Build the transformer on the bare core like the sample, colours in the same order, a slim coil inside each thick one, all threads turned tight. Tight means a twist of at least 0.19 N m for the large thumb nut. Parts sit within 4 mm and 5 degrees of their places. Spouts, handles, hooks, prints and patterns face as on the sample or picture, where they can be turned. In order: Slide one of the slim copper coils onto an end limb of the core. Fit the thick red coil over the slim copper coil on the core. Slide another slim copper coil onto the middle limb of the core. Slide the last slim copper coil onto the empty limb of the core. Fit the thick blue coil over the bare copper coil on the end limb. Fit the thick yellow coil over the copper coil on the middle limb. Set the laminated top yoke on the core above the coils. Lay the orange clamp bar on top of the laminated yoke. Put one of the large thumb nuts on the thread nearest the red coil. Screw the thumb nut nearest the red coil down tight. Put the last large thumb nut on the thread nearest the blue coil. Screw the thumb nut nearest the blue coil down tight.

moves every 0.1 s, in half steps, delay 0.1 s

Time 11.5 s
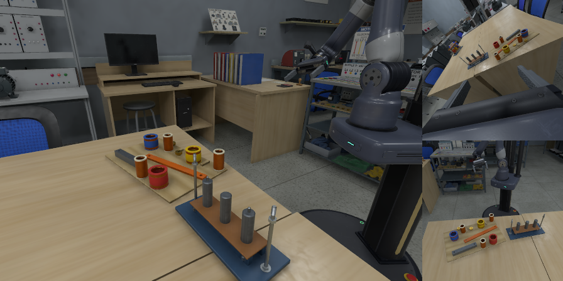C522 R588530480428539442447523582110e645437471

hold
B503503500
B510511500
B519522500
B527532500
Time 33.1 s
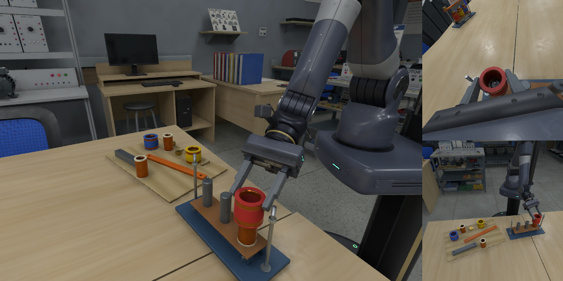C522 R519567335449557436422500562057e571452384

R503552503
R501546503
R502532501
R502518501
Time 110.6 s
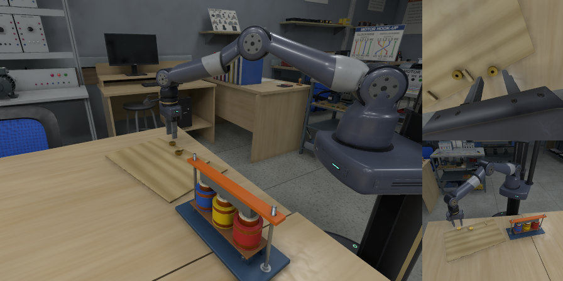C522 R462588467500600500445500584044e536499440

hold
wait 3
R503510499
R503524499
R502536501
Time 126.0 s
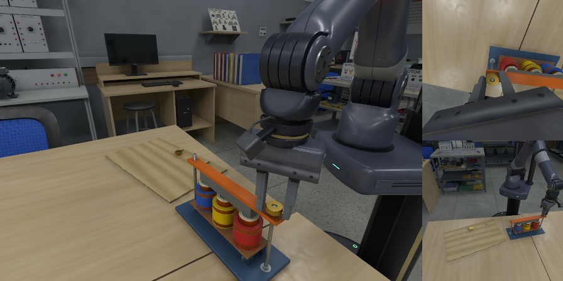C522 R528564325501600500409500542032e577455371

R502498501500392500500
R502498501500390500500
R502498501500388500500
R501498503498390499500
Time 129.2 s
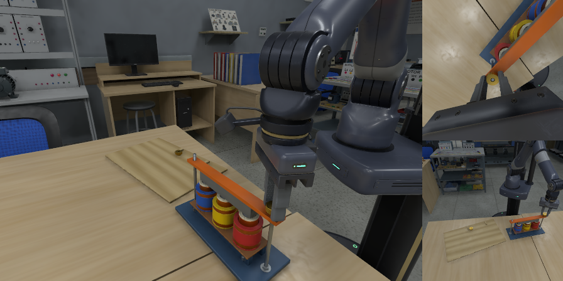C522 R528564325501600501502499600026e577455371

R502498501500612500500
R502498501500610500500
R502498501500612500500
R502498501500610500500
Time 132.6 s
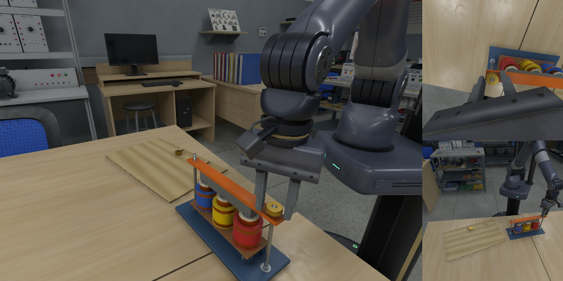C522 R528564325500600500409500542032e577454371

R502500501500390500500
R501498503500388500500
R501498503500388500500
R501498503500388500500
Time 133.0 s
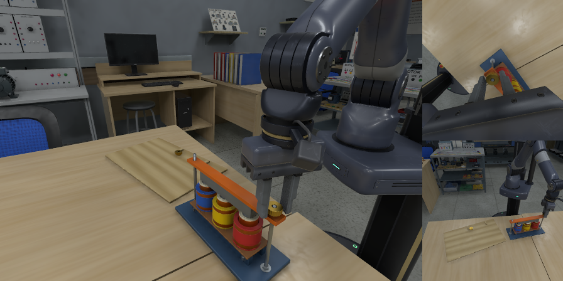C522 R528564325500600501407500464032e577454371

R502498501500388500500
R502498501500390500500
R501498503500392500500
R501500503500390500500
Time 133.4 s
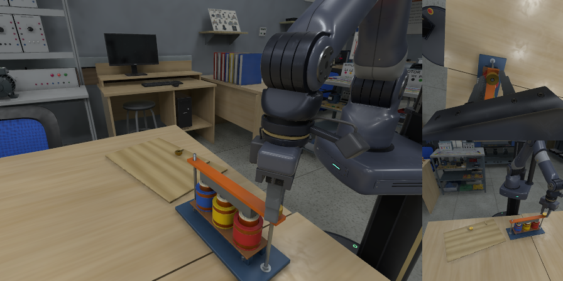C522 R528564325500600501464501407032e577454371

R501500503500388500500
R502498501500390500500
R500498500500390500500
R500498500500390500500
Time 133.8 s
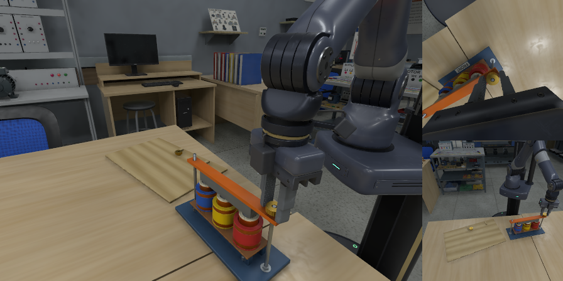C522 R528564325500600500545500411032e577454371

R501498503501390498500
R501498503500390500500
R501500503500390500500
R501498503500390500500
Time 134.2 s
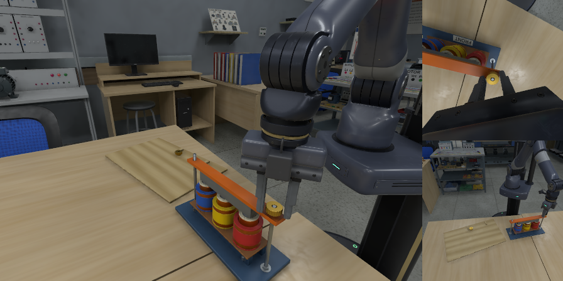C522 R528564325500600500596500474032e577454371

R502498501500390500500
R502498501500388500500
R501500503500392500500
R501500503498390499500
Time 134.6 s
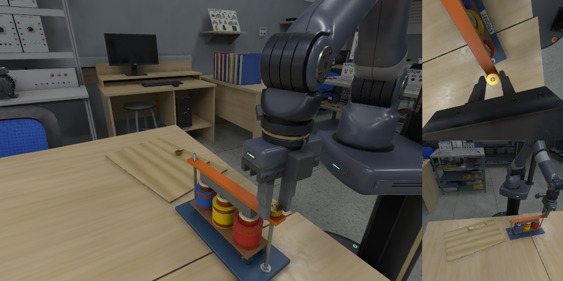C522 R528564325500600501585499553032e577455371

R501498503498390499500
R501498503500390500500
R501498503500390500500
R502498501500392500500
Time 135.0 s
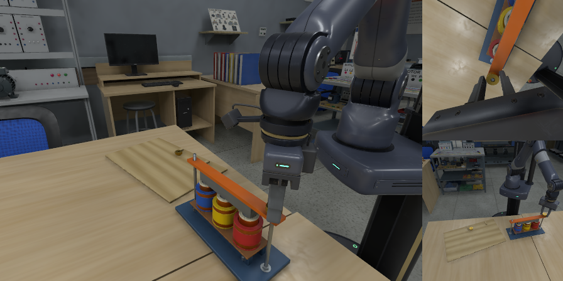C522 R528564325501600500517500599032e577455371

R502498501500406500500
R502498501500430500488
R501500503498488499500
R501500503497546501500
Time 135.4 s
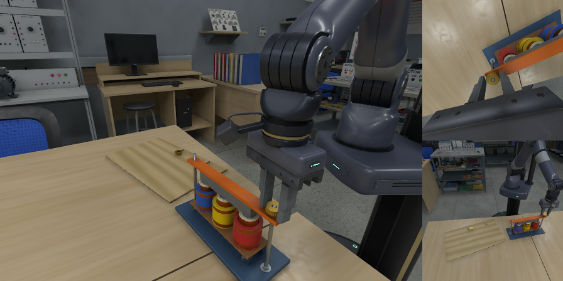C522 R528564325501600501450500587031e577455371

R502500501500584500500
R502500501500604500500
R502500501500610500500
R502500501500612500490
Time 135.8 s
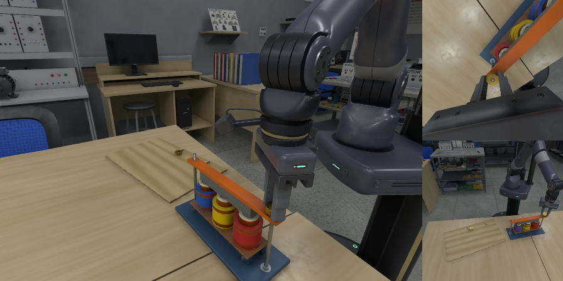C522 R528564325501600500501500600026e577455371

R502500501500612500500
R502500501500610500500
R502500501500610500500
R502500501500612500500
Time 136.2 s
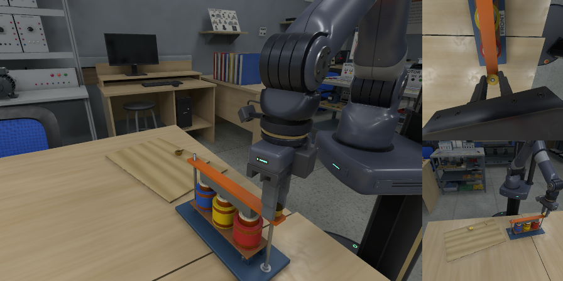C522 R528564326500600500575500566026e577454371

R502500501500612500500
R500500500501612498500
R500500500501612498500
R500500500500612500500
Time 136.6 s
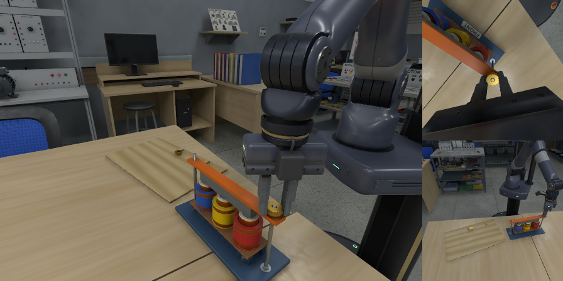C522 R528564326500600500599500490026e577454371

R500500500500612500500
R500500500500612500500
R500500500500612500500
R500500500500614500500
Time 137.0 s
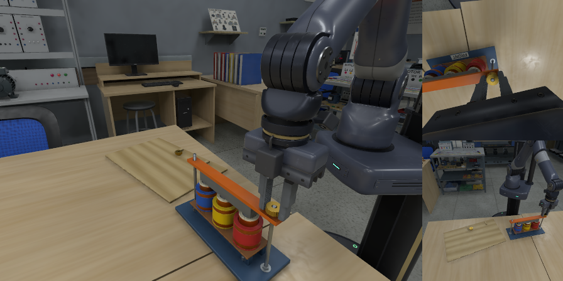C522 R528564326500600500559500420026e577454371

R500500500500614500500
R500500500500612500500
R500500500500610500500
R499500502500610500500
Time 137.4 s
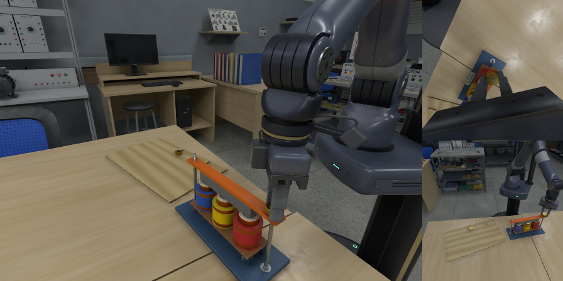C522 R528564325500600500479500402026e577454371

R499500502500610500500
R499500502500610500500
R499500502500612500500
R501500503500612500500
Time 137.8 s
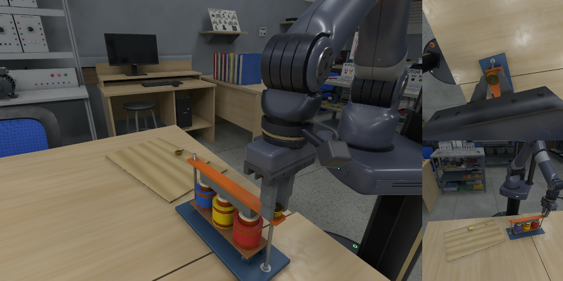C522 R528564325500600500414500449026e577455371

R501500503500610500500
R501500503500606500500
R501500503500592500500
R501500503500576500500
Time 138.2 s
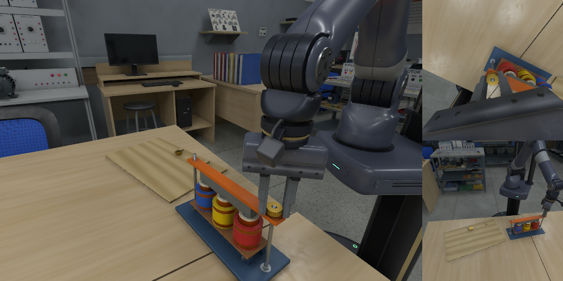C522 R528564325500600500404500529026e577455371

R501500503500544500500
R501498503500516500500
hold
hold
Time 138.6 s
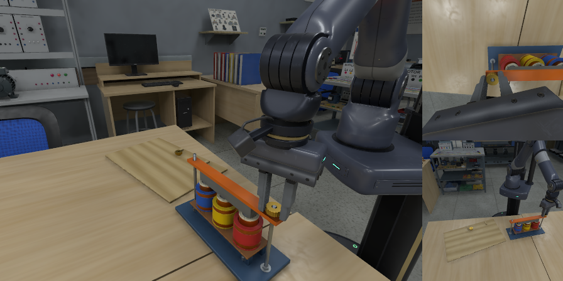C522 R528564325500600500421500561026e577455371

R502498501500470500510
R501498503500436500506
R501498503500412500500
R502500501500398500500
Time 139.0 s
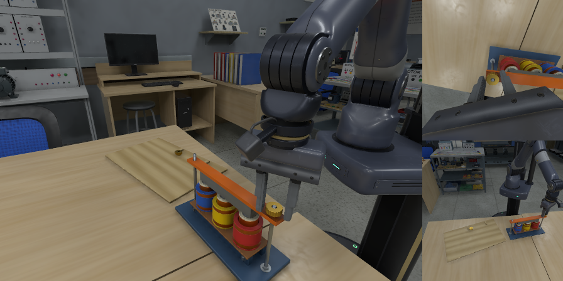C522 R528564325500600500409500542036e577455371

R502500501500392500500
R502498501500388500500
R501498503498388499500
R501498503498390499500
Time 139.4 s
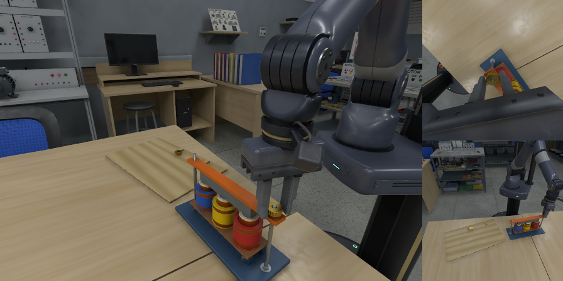C522 R528564325500600501407500464032e577455371

R499498502500388500500
R500498500500390500500
R502500501500388500500
R501500503500388500500
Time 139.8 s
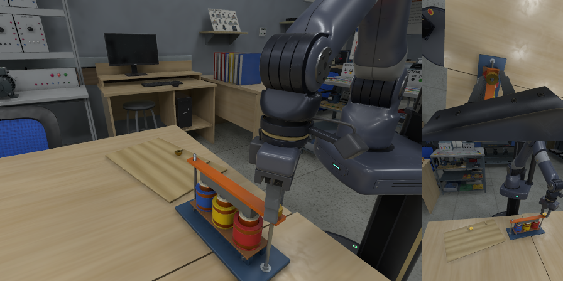C522 R528564325500600500464501407032e577455371

R501498503500390500500
R501498503500392500500
R502498501500388500500
R502498501500390500500
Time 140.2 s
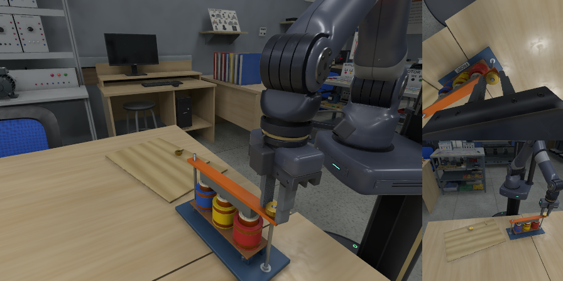C522 R528564325500600501545500411032e577455371

R501498503498390499500
R501498503498390499500
R501498503500388500500
R502500501500390500500
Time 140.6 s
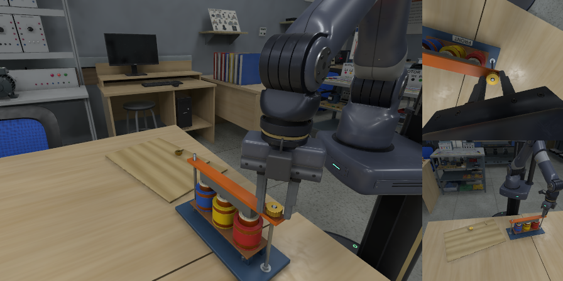C522 R528564325501600500596499473032e577455371

R502500501500388500500
R501498503500390500500
R501498503499388502500
R501498503497388501500
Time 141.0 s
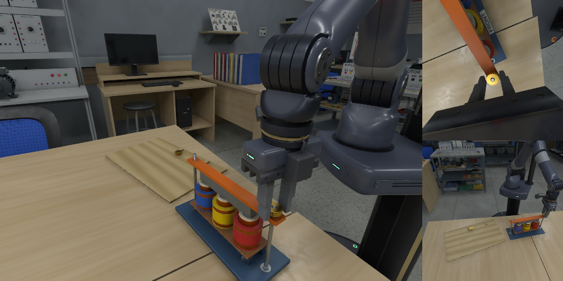C522 R528564325501600501585499553032e577455371

R501498503500388500500
R499498502500392500500
R502500501500390500500
R502500501500394500500
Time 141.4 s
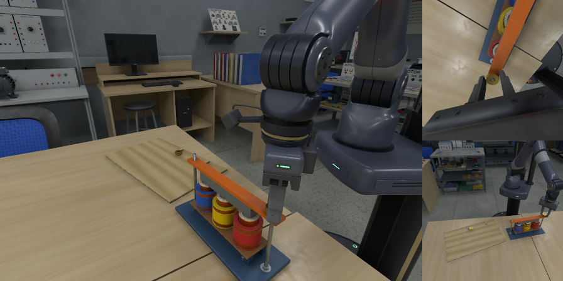C522 R528564325501600500517500599032e577455371

R502498501500406500500
R501498503500432500485
R501498503500502500500
R501498503500574500500
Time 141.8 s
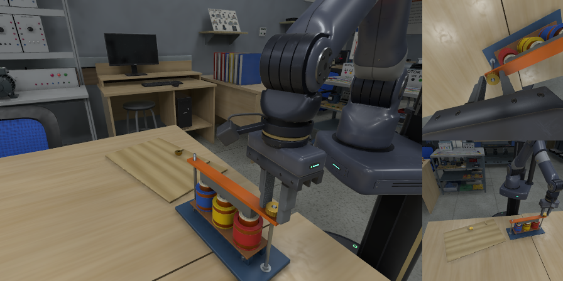C522 R528564325501600501451500587030e577455371

R502498501500606500500
R502498501500612500500
R502498501499610502500
R502498501499612502500
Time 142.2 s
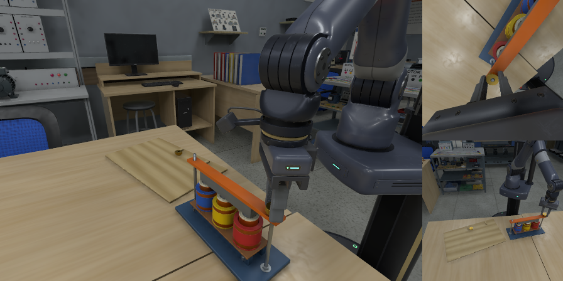C522 R528564325501600501516499599026e577455371

R502498501500610500500
R502498501500610500500
R502498501500612500500
R502498501500612500500
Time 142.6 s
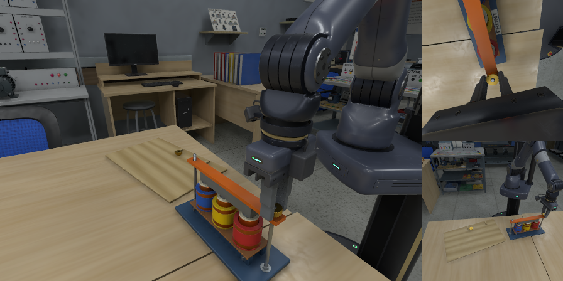C522 R528564325501600500584499555026e577455371

R502498501500610500500
R502498501500610500500
R500498500500612500500
R500498500500612500500
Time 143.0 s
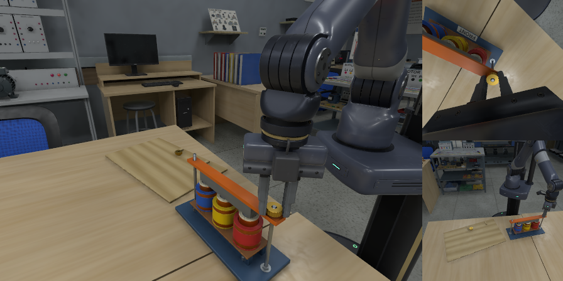C522 R528564326500600500597500475026e577455371

R500498500500610500500
R500498500500602500500
R500498500500566500500
hold
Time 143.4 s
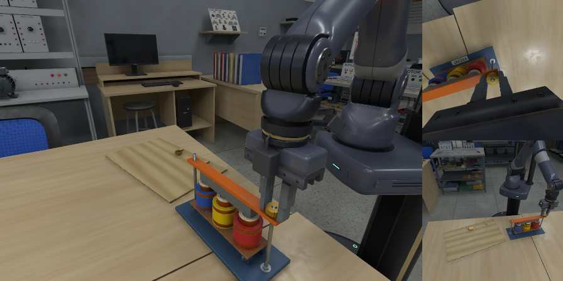C522 R528565325500600500549500413026e577455371

R500498500500504500500
hold
hold
R500498500500528500500
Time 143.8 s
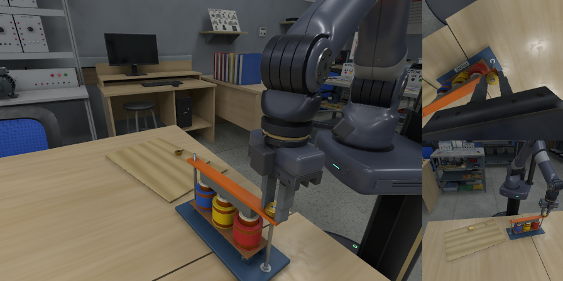C522 R528565325500600500538500408026e577455371

R500498500500562500500
R500498500500586500500
R500498500500602500500
R500498500500610500500
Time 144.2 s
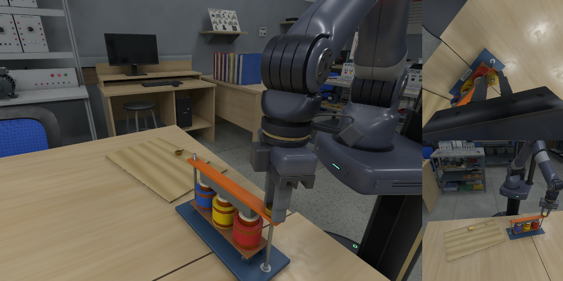C522 R528565325500600500500500400026e577455371

R500498500501608498500
R499498502501610498500
R499498502500610500500
R501498503500610500500
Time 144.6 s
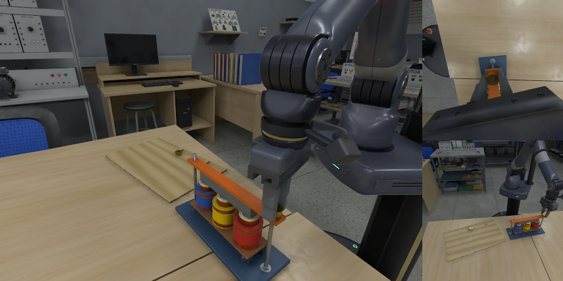C522 R528565325500600500426500433026e577455371

R501498503500610500500
R501498503500612500500
R501498503501608498500
R502498501501594498500
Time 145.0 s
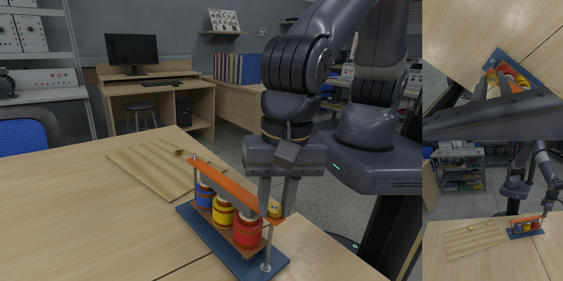C522 R528565325500600500401500510026e577455371

R502498501500576500500
R502498501500546500500
hold
hold
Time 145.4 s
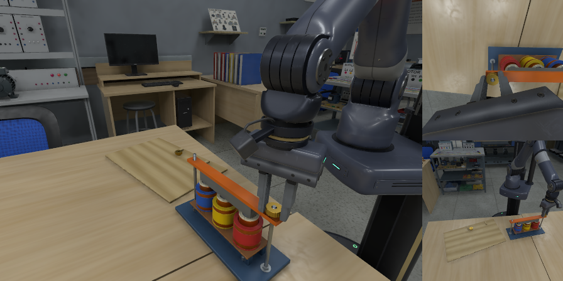C522 R528565325500600501420500560026e577455371

R501498503500504500510
R501498503500504500508
hold
hold
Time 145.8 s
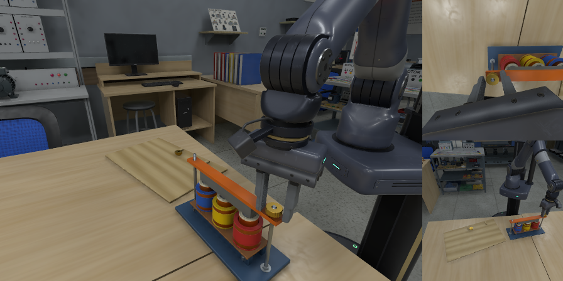C522 R528565325500600501421500561034e577455371

R502500501498492499500
R502500501498454499500
R501498503500412500500
R501498503500394500500
